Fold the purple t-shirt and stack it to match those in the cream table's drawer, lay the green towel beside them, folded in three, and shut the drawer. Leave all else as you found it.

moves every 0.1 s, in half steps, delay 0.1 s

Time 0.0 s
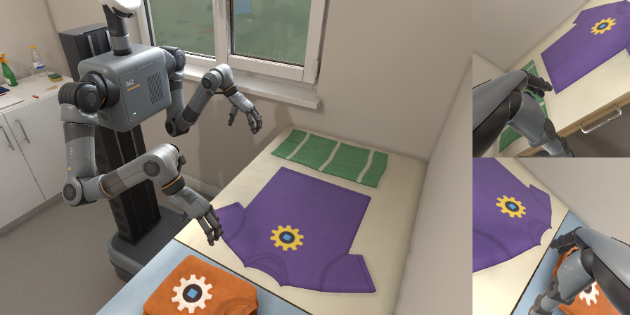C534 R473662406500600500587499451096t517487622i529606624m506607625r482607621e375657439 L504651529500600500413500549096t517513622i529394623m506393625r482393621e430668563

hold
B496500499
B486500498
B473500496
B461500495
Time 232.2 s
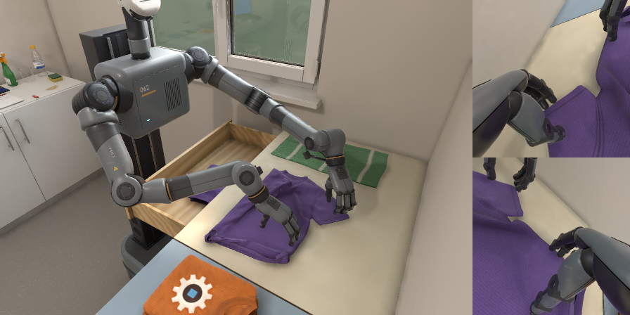C534 R531683421502600498590497456089t517494624i528600624m506600624r483600621e418649429 L581682446499600499471500596042t516482624i526424625m506424625r485424621e520628539

L500502500
hold
hold
R499506502 L500506500
R497510501 L498512499501502498500
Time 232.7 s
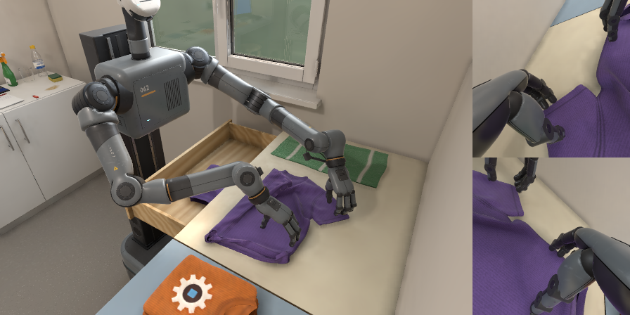C534 R531683421503600498589497456089t517494624i528600624m506600624r483600621e418649428 L581682446499600499471500596042t516482624i526424625m506424625r485424621e519629538

R497512501 L498514499
R497510501 L499512497
R499510502 L498514499
R499508502503498499500 L498512499
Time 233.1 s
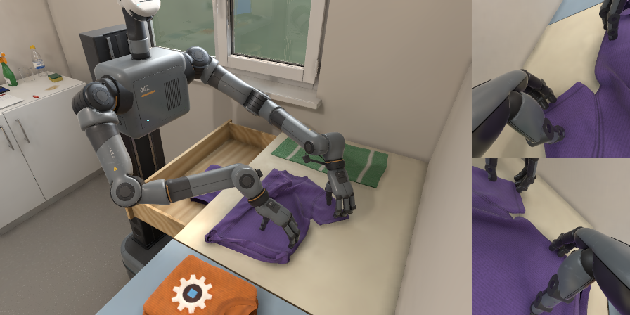C534 R531685421503600498589497455089t517494624i528600624m506600624r483600621e417649429 L581685446500600500471500596042t516482624i526424625m506424625r485424621e519629537

R497506501 L498508499
R498502499500500500500
hold
hold
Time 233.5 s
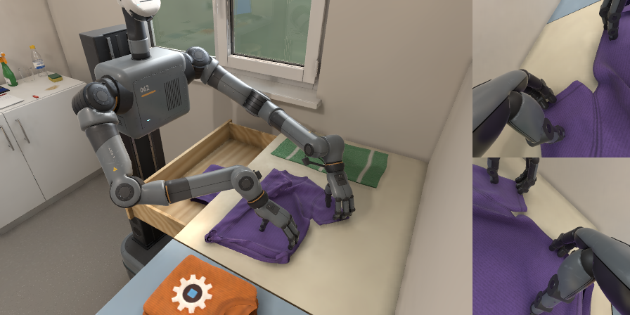C534 R531687421503600499590497456089t517494624i528600624m506600624r483600621e417650429 L580687445500600500471500596042t516482624i526424625m506424625r485424621e518629537

hold
hold
L500504500
L500506500
L500506500
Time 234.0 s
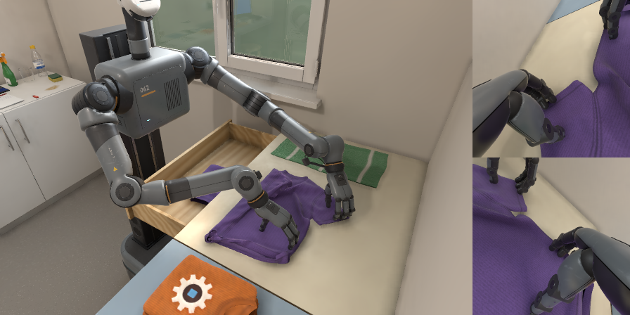C534 R531687421503600499590497456089t517494624i528600624m506600624r483600621e417650429 L580688445500600500471500596042t516482624i526424625m506424625r485424621e518630537

L502506501
L499508502
L499508502
hold
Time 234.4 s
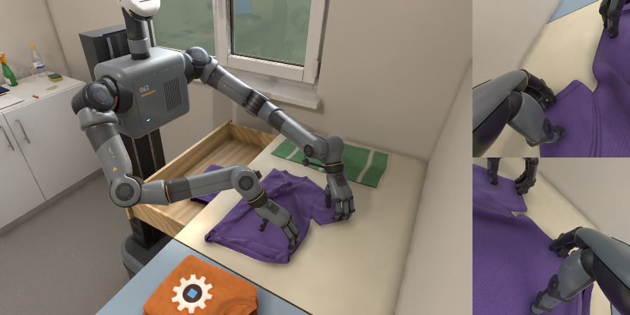C534 R531687421503600499590497456089t517494624i528600624m506600624r483600621e417650429 L580688445500600499471501596041t516482624i526424625m506425625r485424621e518630536

Lm500499500
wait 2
Lt501495500i500504500m500504500r500504500
Lt501494500i499505500m500505500r500506500
L499510502i499505500
Lt500494500i499506500m500505500r501506500
Li499506500m500505500r501506500
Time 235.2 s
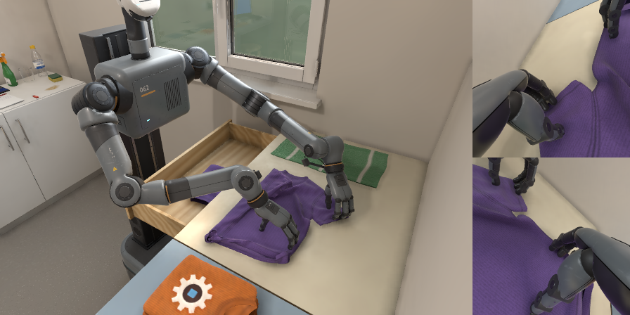C534 R531687421503600499590497456089t517494624i528600624m506600624r483600621e417650429 L580688445500600499471501596033t517478624i526429625m506429624r485429621e518630536

Lt500495500i499506500m500505500r501506500
L502510501t500494500i499506500m500505500r501506500
Li499506499m500505500r501506500
Lt500494499i499506499m500505500r501506500
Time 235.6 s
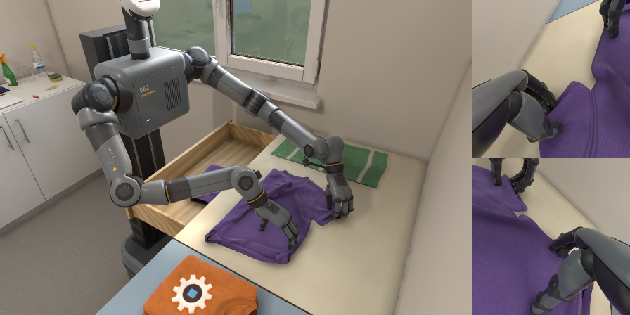C534 R531687421503600499590497456089t517494624i528600624m506600624r483600621e417650429 L581688445500600500471500596022t517473624i525436625m506435624r486437621e518630536

L499508502t500493499i499505500m500505500r501506500
Lm500505500r501506499
Li500504500m500505500r501506499
L499510502t501496500i500505500m500505500r501506500
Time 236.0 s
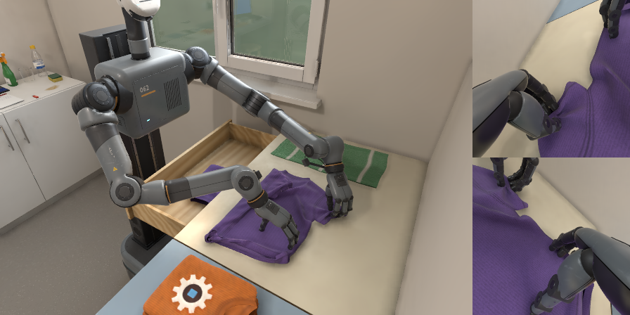C534 R531687421503600499590497456089t517494624i528600624m506600624r483600621e417650429 L581688445500600500471500596010t516468623i525441625m506441625r487444621e518630536

Lt500496500i500505500m500505500
Lt500495500i500505500m500505500r500505500
L501510503t500494500i499506500m500505500
Lt501493500i499507499m500505500r500503500
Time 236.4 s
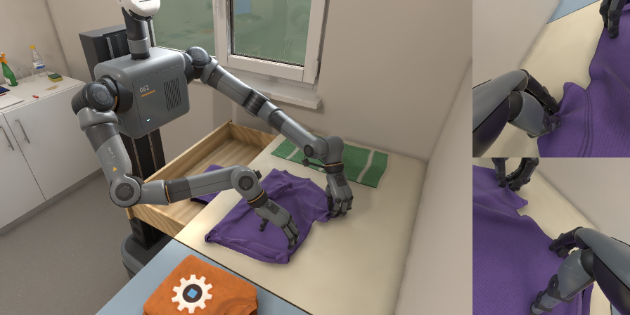C534 R531686421503600499590497456089t517494624i528600624m506600624r483600621e417650429 L580688445500600499471501596003t516466624i524446625m506446625r487450621e518630536

Lt501498500m500506500
Lt502486496i499509497m500505498
Lt504470488i499517493m500509495
L500510504t506457478i498524488m500512492
Lt507457477i498525487
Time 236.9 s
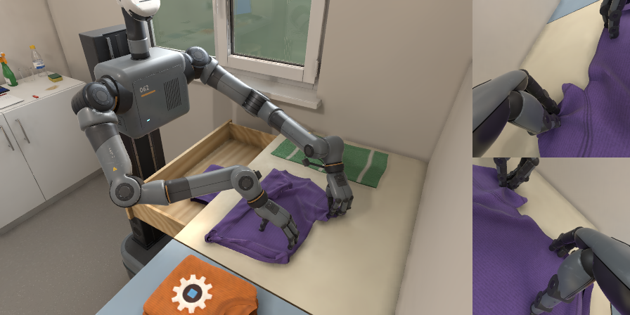C534 R531687421503600499590497456089t517494624i528600624m506600624r483600621e417650429 L580688445500600499471501596000t516464625i524449625m506450625r487452621e518630536

hold
Lm500513493
hold
hold
hold
L501510503
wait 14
R497502493
R494500487
R490500479
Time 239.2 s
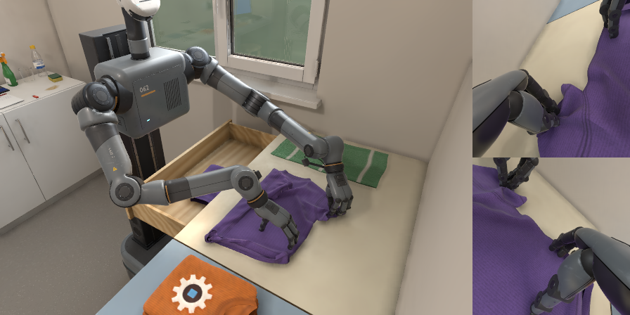C534 R530687421503600499590497456089t517494624i528600624m506600624r483600621e417650429 L580688445500600499471501596000t515463624i524449625m506449625r487452621e518630536

R486502477
R486502474
R484500473
R484500473
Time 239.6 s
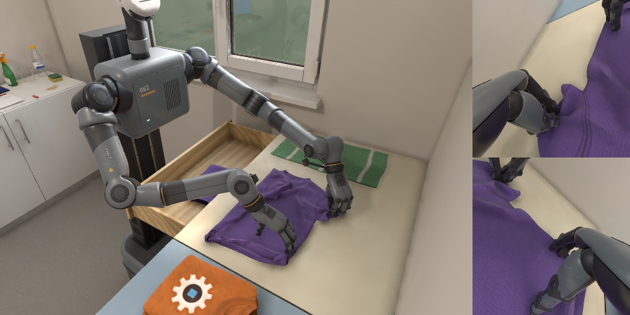C534 R527687416503600499590497456089t517494624i528600624m506600624r483600621e414650427 L580688445500600499471501596000t515463624i524449625m506449625r487452621e518630536

R486502474
R486502474
R486500474
R484500473
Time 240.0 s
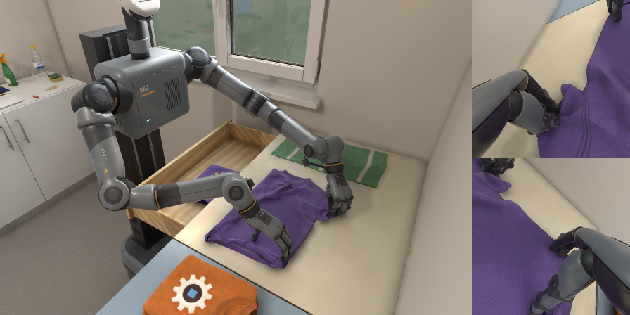C534 R524687410503600499590497456089t517494624i528600624m506600624r483600621e410649425 L580688445500600499471501596000t515463624i524449625m506449625r487452621e518630536

R484502473
R486502474500502500500
R487500473
R486500474500500500500
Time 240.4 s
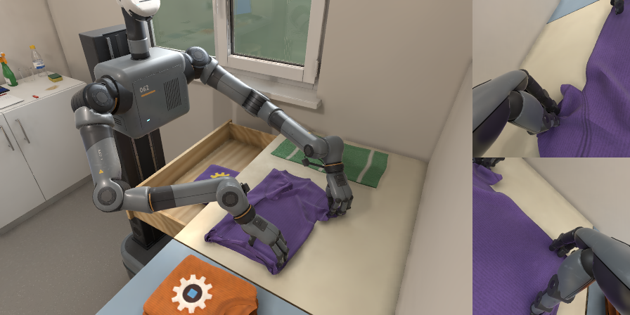C534 R520687405503600499590497456089t517494624i528600624m506600624r483600621e407649423 L580688445500600499471501596000t515463624i524449625m506449625r487452621e518630536

R486502474
R486502474
R486500474
R486500477
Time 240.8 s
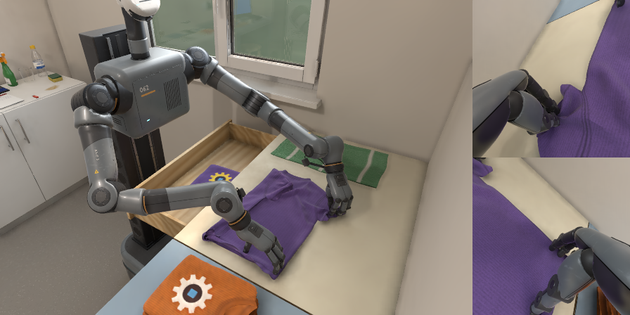C534 R517687399503600499590497456089t517494624i528600624m506600624r483600621e404648421 L580688445500600499471501596000t515463624i524449625m506449625r487452621e518630536

R488502478
R492502483
R495502490t500500499
R497502493
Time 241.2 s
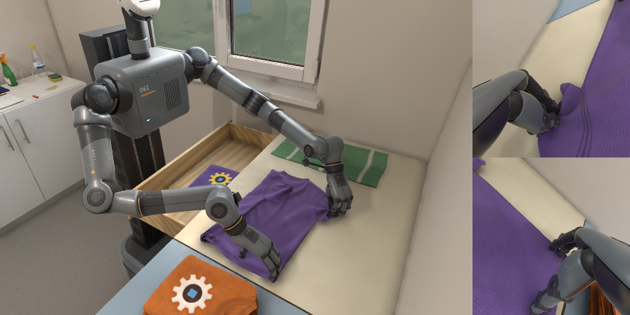C534 R514686395503600499590497456089t517494624i528600624m506600624r483600621e402648420 L580688445500600499471501596000t515463624i524449625m506449625r487452621e518630536

hold
hold
Rt500499500
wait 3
R503502499
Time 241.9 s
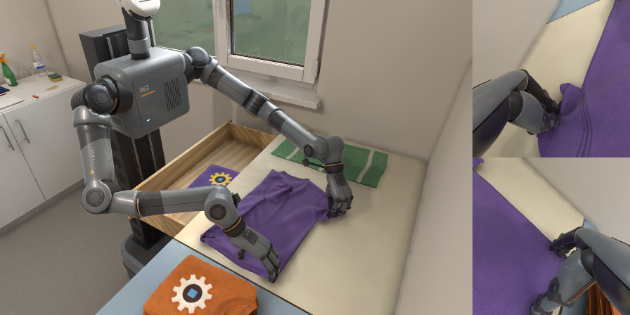C534 R514687394503600499589497455090t517493623i528600624m506600624r483600621e402647420 L580688445500600499471501596000t515463624i524449625m506449625r487452621e518630536

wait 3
R503498499500502500500t500508500i499492500m500494500r501494500
R507496497t500513500i499487500m500489500r501489500
R509492496500502500500t500513500i499487500m500488500r501488500
R509490496499504502500t500513500i499487500m500488500r501488500
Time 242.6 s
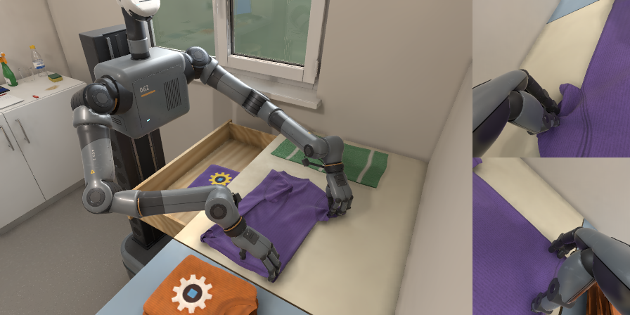C534 R514686394503600499589497455077t517500623i528593624m506595624r483594621e402647420 L580688445500600499471501596000t515463624i524449625m506449625r487452621e518630536

R512490496499504502500t500514500i499487500m500488500r501488500
R512494496501504503500t500513500i499488500m500488500r501488500
R512496496502504501500t500504500i500495500m500490500r501494500
R510498495500506500500t500502500i500497500m500495500r500495500
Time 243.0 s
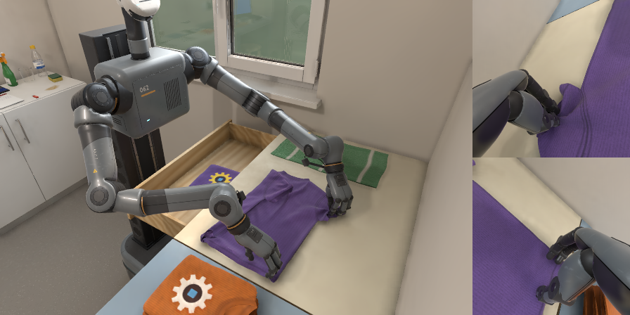C534 R516684393502600499588498452045t517516623i526577624m506579625r485579621e405646420 L580688445500600499471501596000t515463624i524449625m506449625r487452621e518630536

R512498493500506500500t500502500m500497500r500497500
R512500496502504501500
R512502496502504501500t500511498i499493499m500496499
R510502495499504502500t500501500i500499500m500499500r500499500
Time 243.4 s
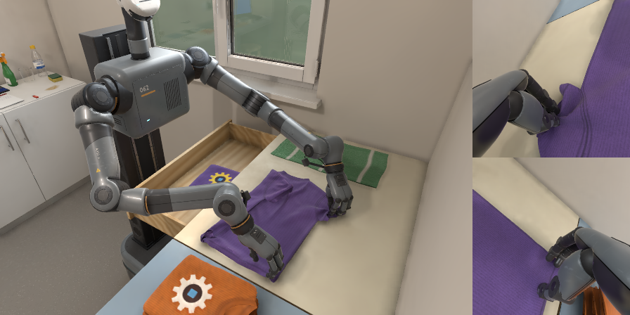C534 R519683392501600499586499449038t517519623i526574624m506574624r485574621e408646420 L580688445500600499471501596000t515463624i524449625m506449625r487452621e518630536

R512500493499506502500t500507499i500496500m500498500
R513500494500506500500t500496501i500503501m500502501
R510502495500504500500
R510504495502504501500
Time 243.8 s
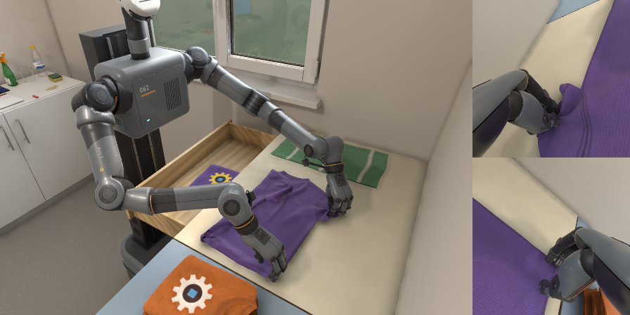C534 R521683391501600499584499445030t517525623i526570624m506572624r485573621e411645420 L580688445500600499471501596000t515463624i524449625m506449625r487452621e518630536

R510506495
R510508495500502500500
R508510495
R505510496
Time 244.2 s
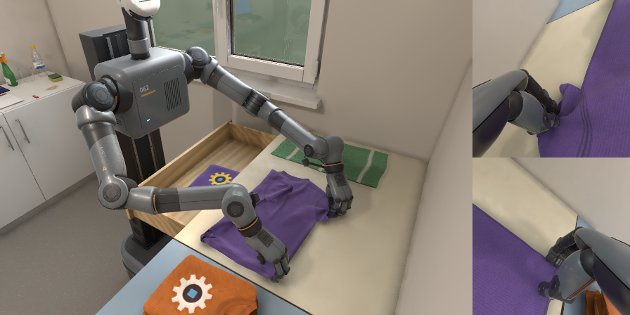C534 R523684390500600500583500444036t517521624i526573625m506573625r485573621e414644421 L580688445500600499471501596000t515463624i524449625m506449625r487452621e518630536

R504508498
R503506499
R503504499
hold
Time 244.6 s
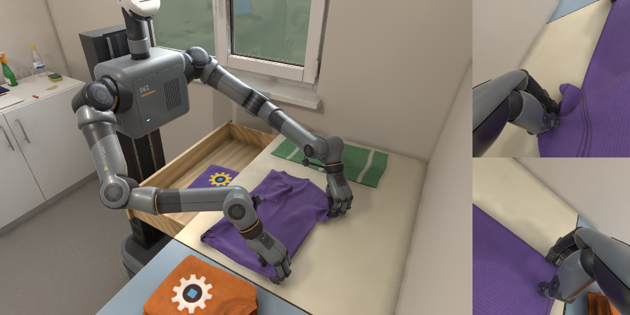C534 R524686389500600500583500444036t517521624i526573625m506573625r485573621e415644421 L580688445500600499471501596000t515463624i524449625m506449625r487452621e518630536

hold
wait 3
R503506499
R503508499
R500508500
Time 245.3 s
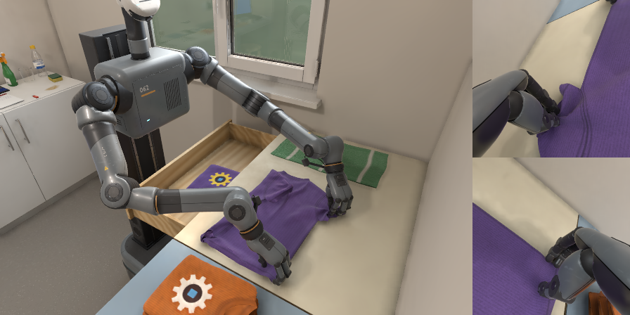C534 R524687389500600500583500444036t517521624i526573625m506573625r485573621e415645421 L580688445500600499471501596000t515463624i524449625m506449625r487452621e518630536

R500508500
R500508500
R500510500
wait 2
Rt500505500i499494500m500494500r500495500
hold
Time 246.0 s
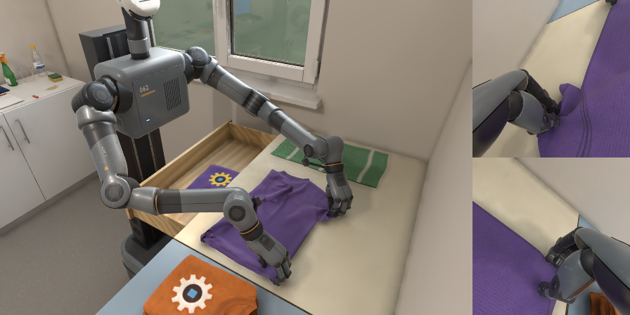C534 R524687389501600500583499444036t517521623i526573625m506573625r485573621e415645422 L580688445501600499471501596000t515463624i524449625m506449625r487452621e518630536

Ri499494500r500495500
Rt500505500i499494500m500494500r500495500
Ri499494500m500495500r500495500
Rt500504500i499494500m500495500r500495500 L502512501
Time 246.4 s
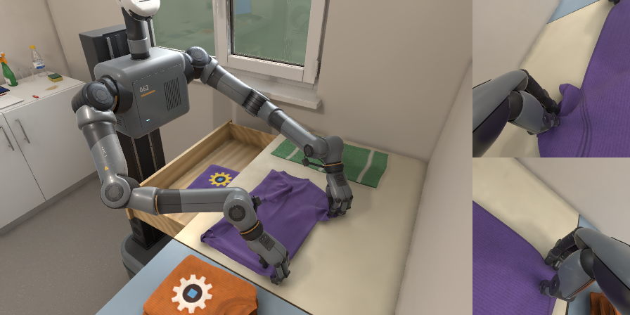C534 R524687389500600500583499444026t517524624i525566625m506567625r486567621e415645422 L580688445501600499471501596000t515463624i524449625m506449625r487452621e518630536

Rt500505500i499493500m500495500r500495500
Ri499493500m500495500r500495500
R501512498t501505500i499493500m500495500r500495500
Rt501506500i499493499m500494500r500495500
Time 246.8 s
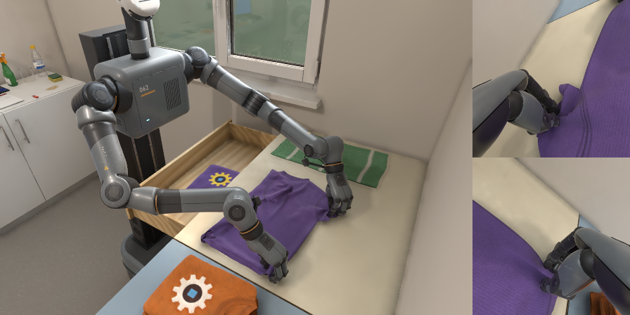C534 R524687389501600500583499444015t516528624i524558625m506560625r486561621e415645422 L580688445501600499471501596000t515463624i524449625m506449625r487452621e518630536

Rt501506500i499492499m500495500r500495500
R499510497t500507500i499493499m500494500r500495500
Rt500503500m500494500r500495500
Rm500494499r500495500
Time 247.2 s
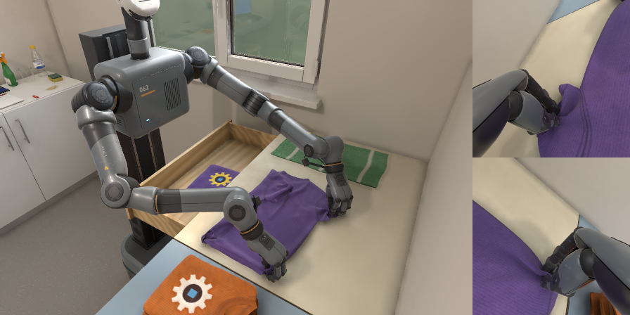C534 R524687389500600500583499444004t516531624i524551625m506554625r487555621e415645422 L580688445501600499471501596000t515463624i524449625m506449625r487452621e518630536

Rt501511497i500496498m500497498r501494500
Rt503527491i499488495m500493496
Rt505539482i498480490m500490494
Rt506543478i498478488m500488493
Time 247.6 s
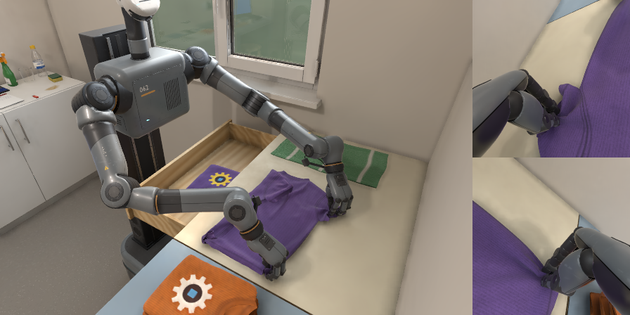C534 R524687389501600500583499444001t516532624i524548624m506551625r487549621e415645422 L580688445501600499471501596000t515463624i524449625m506449625r487452621e518630536

hold
hold
R499512497
hold
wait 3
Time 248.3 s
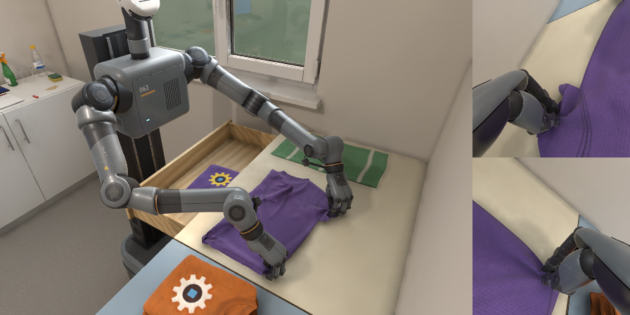C534 R524687389501600500583499444000t516535624i524549624m506550624r487548621e415645422 L580688445501600499471501596000t515463624i524449625m506449625r487452621e518630536

hold
hold
R499510497
hold
hold
R499512497
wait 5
R499506497 L498502503502496501500
R497500498 L494490506502490501500
R497492498 L493476507503484499500
R494482498 L490462508500482500500
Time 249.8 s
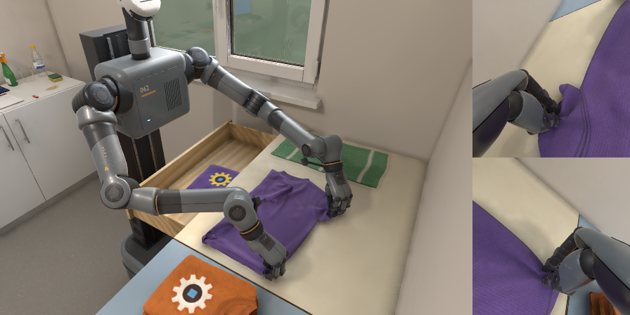C534 R524687389500600500583500444000t516535624i524549624m506550624r487548621e415645422 L580686446500600500466500594000t515462624i524449625m506449625r487452621e518631538

R493476500500502500500 L486456510500480500500
R492478502 L485460512502480501500
R493480503 L484464514502480501500
R492482502 L479470515500478500500
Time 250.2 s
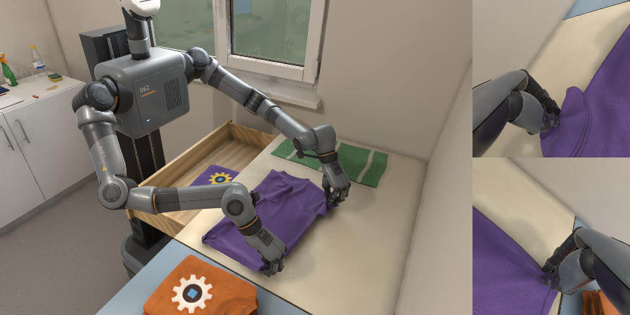C534 R522682389500600500582500443000t516535624i524549624m506550624r487548621e414644421 L577677448500600501453499588000t515462624i524449625m506449625r487452621e519632545

R488484504 L474472519500476500500
R486484508 L470476521500478500500
R486486508 L469478523500478500500
R486486508 L469478523502476501500
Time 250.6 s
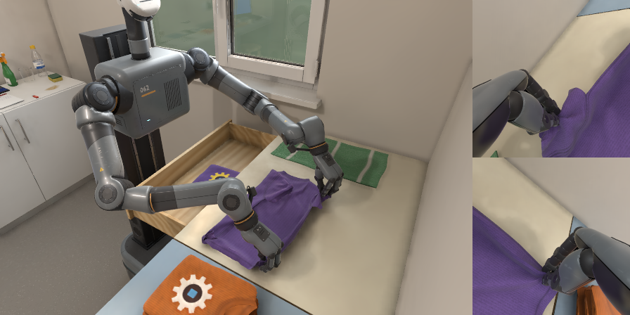C534 R520679390500600500582500443000t516535624i524549624m506550624r487548621e411645420 L571671453500600500438500579000t515462624i524449625m506449625r487452621e518635551

R483486508501500503500 L469478523502476501500
R483488508 L470480521500478500500
R483490508 L467484522500478500500
R485492509 L466492523503478499500
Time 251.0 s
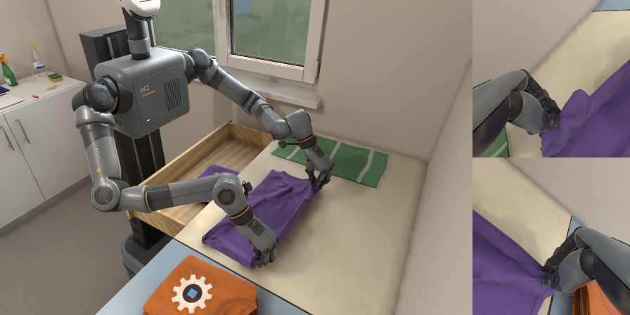C534 R516676392499600500582501443000t516535624i524549624m506550624r487548621e408645419 L564667457500600500425500566000t515462624i524449625m506449625r487452621e516638556

R485496509 L469500523503478499500t508460478
R484502511 L467506522502478501500
R484506511 L467512522500476500500
R482508510 L467514522500476500500e485514512
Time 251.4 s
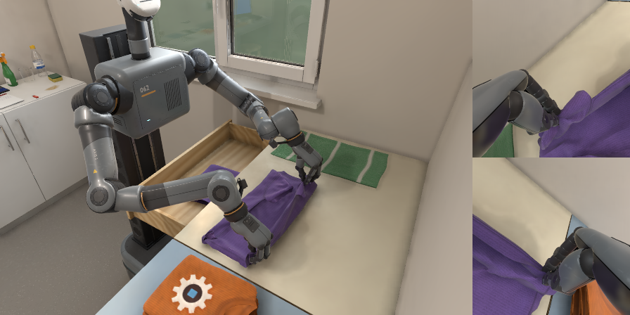C534 R513676394499600500582501443000t516535624i524549624m506550624r487548621e405646420 L557667462500600500415500553000t514462624i524450625m506449625r487452621e513642559

R481508512 L466518523502478501500
R483508513 L467518522502478501500
R485512512 L467522522500478500500
R487514509 L471522519500478500500
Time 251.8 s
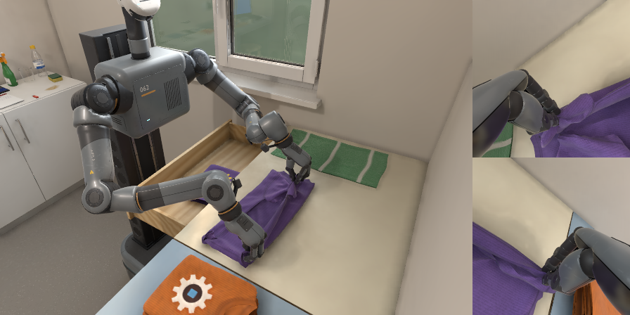C534 R509677397499600500582501443000t516535624i524549624m506550624r487548621e401648421 L550671467500600500407500537000t514462624i524450625m506449625r487452621e509646562

R489516510 L474528519500478500500
R490516508 L476532516503480499500
R491518506 L480530513503482499500
R492516505 L485526512500486500500
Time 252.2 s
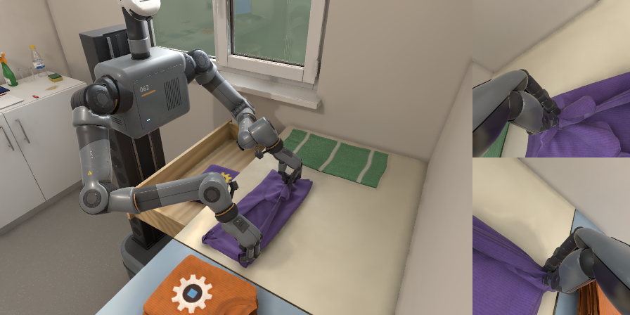C534 R506681398499600500582501443000t516535624i524549624m506550624r487548621e398650422 L544677471500600501402500522000t514462624i524450625m506449626r487452621e504650563

R495512504 L487522509500490500500
R498508503 L491516506500492500500
R499504502 L495508504
hold
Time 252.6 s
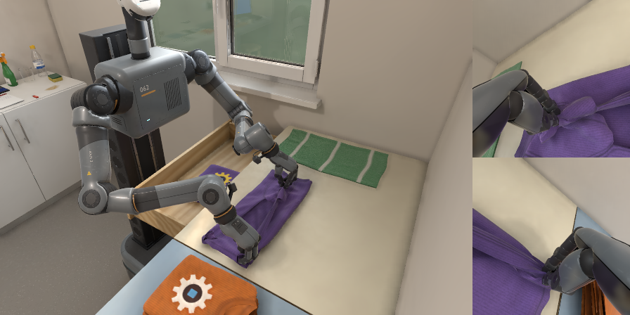C534 R506683399499600500582501443000t516535624i524549624m506550624r487548621e397651423 L542681473500600500401500514000t514462624i524450625m506448626r487452621e501652563

hold
hold
hold
hold
R497500501
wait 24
R503500499502500501500 L504502498501500506500
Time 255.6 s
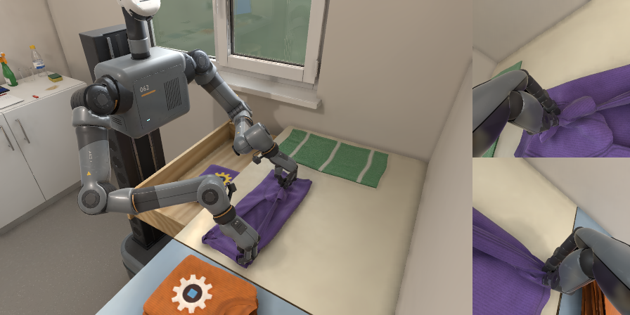C534 R505683399499600500582501443000t516535624i524549624m506550624r487548621e396651423 L542681473500600501401500514000t514462624i524450625m506448626r487452621e501653564

R504500498504500505500 L507504497502500508500
R508504495506500509500 L512504496501498513500
R508504495508498510500 L512506496502500515500
R509504496508498510500 L513506494503500518500
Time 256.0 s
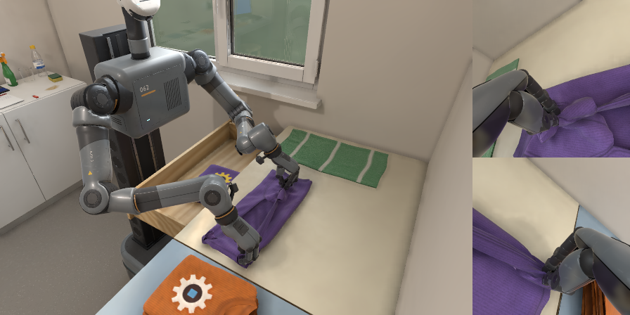C534 R506684399496600503582505443000t516535624i524549624m506550624r487548621e399650422 L543682473494600501401494514000t514462624i524450625m506449626r487452621e502652562

R508504495507500512500 L512506496503500518500
R507504497507500512500 L512504496502500515500
R507502497506500509500 L509506496501500513500
R506502499506500506500 L508504495501500510500
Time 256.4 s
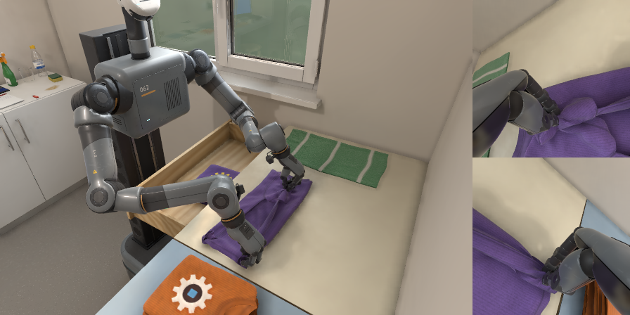C534 R507684398487599508581515444000t516535624i524549624m506550624r487548621e404648421 L545683472481598503403481514000t514462624i524450625m506449626r487452621e503651558

R503500499502500504500 L504502498500500507500
R501500498 L503500499
hold
hold
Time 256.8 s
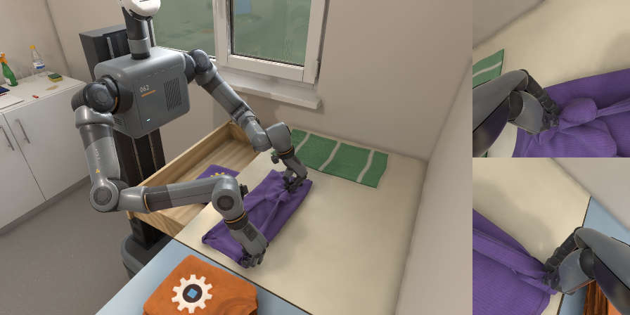C534 R508685398484598511581519445000t516535624i524549624m506550624r487548621e407647421 L546683471475597504404475514000t514462624i524450625m506449626r487452621e504651556

hold
Rt507541479
Rt505533485i499484492m500494496r500504500 Lt507469484i499517491m500508494r500496500
R499500502502500501500t502511495i500504500m500507499r499511501 Lt504491495i500497499m500494498r499486501
Rt501491500i502517501m500513500r498520501 Lt503512500i502484500m500481501r498481501
R500500500500500500500t501486500i502520500m500517500r499516500 Lt503517501i502481500m500486500r498480501
